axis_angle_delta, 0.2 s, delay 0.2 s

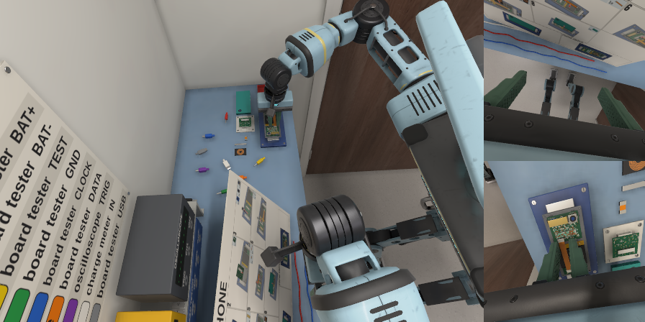R 471 -440 55, 1 0 -100, 100 -4 1, 15. L 460 77 217, 0 0 -100, 0 -100 0, 110. Base. Camera 555 204 796, 5 -55 -83, -99 5 -9

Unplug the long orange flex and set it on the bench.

right position: -0.4 -0.1 -0.4; rotation: -0.50 0.86 0.00 0.5
left position: 0.0 0.0 0.0
